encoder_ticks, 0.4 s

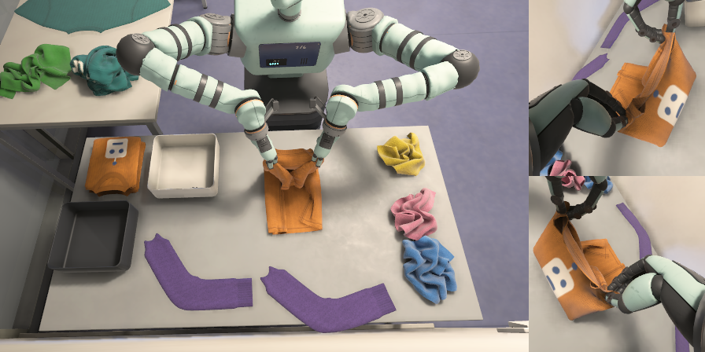R joints 130 62 -109 127 98 -57 89, 445 -73 932, -21 0 -98, 90 38 -19, 1, tips 14 36 103, 17 49 104, 3 50 105. L joints 109 64 -84 128 100 -77 95, 442 75 931, -21 0 -98, -91 37 19, 0, tips 13 -37 102, 18 -49 104, 3 -50 104. Torso joints 165. Base. Camera 912 -72 1797, -42 -2 -91, 2 100 -3
3525,2753,813,3488,3160,1402,3063,1,14,36,103,17,49,104,3,50,105,3286,2777,1096,3501,3182,1170,3124,0,13,-37,102,18,-49,104,3,-50,104,165,0,0,2048

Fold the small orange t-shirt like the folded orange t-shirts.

3494,2723,819,3382,3258,1400,2957,0,15,46,98,17,41,101,3,45,103,3269,2752,1096,3403,3237,1179,3039,0,14,-45,99,17,-41,101,3,-49,103,165,0,0,2048
